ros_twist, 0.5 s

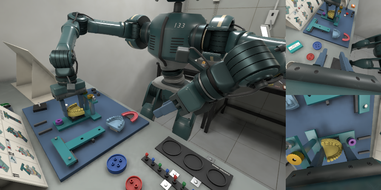R 522 -175 914, 0 0 -100, 99 -12 0, 56. L 461 197 1041, 0 -71 -71, -100 0 0, 41. Base. Camera 759 342 1249, -72 -52 -46, -60 80 3

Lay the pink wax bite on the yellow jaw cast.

right_twist: {linear: {x: 0.000, y: 0.000, z: 0.016}, angular: {x: 0.00, y: 0.00, z: 0.00}}
right_gripper: {position: 0.069}
left_twist: {linear: {x: 0.000, y: 0.000, z: 0.000}, angular: {x: 0.00, y: 0.00, z: 0.00}}
left_gripper: {position: 0.041}
cmd_vel: {linear: {x: 0.000, y: 0.000}, angular: {z: 0.000}}
